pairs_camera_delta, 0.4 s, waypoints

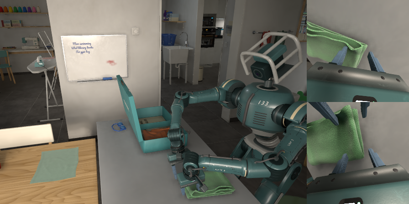R 147 362 1094, 20 97 14, -96 22 -15, 63. L 170 401 1000, 9 79 61, -96 23 -15, 63. Base. Camera 1550, 0 -93 -36

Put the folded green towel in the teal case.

R: position x=+4 y=+13 z=+6 | L: position x=+5 y=+12 z=+7 | base forward=+0 left=+0 turn_left=+0.0
